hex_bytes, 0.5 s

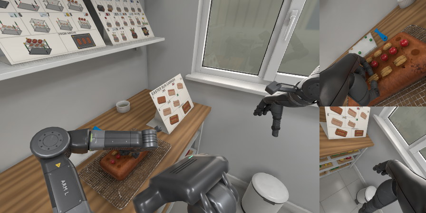R 374 329 435, 0 100 0, 5 0 100, 96, tips 15 -12 123, 21 106 124, 4 106 125, -13 107 122, -28 104 102. L -145 591 520, -12 99 8, 82 14 -55, 6, tips 18 -32 106, 18 -60 108, 6 -45 63, -10 -42 56, -22 -41 51. Base. Camera 679, 0 52 86, 100 0 0

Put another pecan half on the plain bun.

800800800800800800000800800800800800800800800800800800800800800800800800800800800800ECB7FF84181F7F57A6826800800800800800800800800800800800800
